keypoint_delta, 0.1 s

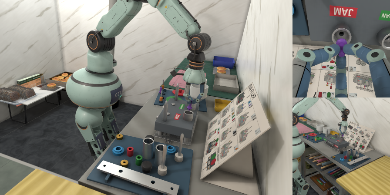R 218 365 803, 1 100 0, 71 0 70, 8, tips 0 -11 146, 10 6 146, -11 6 146. Base. Camera 543, 2 41 91, 100 -5 0

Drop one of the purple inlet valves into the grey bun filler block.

R498519501507500505496500494t500508496i490494494m511493494 B500500500
